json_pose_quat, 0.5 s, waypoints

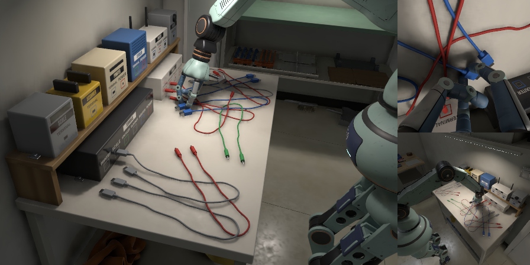R 603 -87 18, 20 30 -93, 53 77 36, 25, tips 0 28 102, 17 8 150, -12 6 149. Base. Camera 324 915 565, 19 -82 -54, -97 -25 4
{"arm": {"position": [0.603, -0.087, 0.018], "rotation": [0.054, 0.290, 0.939, 0.174], "gripper": 0.025, "thumb": [0.000, 0.028, 0.102], "index": [0.017, 0.008, 0.150], "middle": [-0.012, 0.006, 0.149]}, "base": [0.000, 0.000, 0.000]}

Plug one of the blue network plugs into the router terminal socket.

{"arm": {"position": [0.597, -0.095, 0.050], "rotation": [0.052, 0.291, 0.940, 0.173], "gripper": 0.010, "index": [0.011, 0.006, 0.148], "middle": [-0.006, 0.005, 0.147]}}
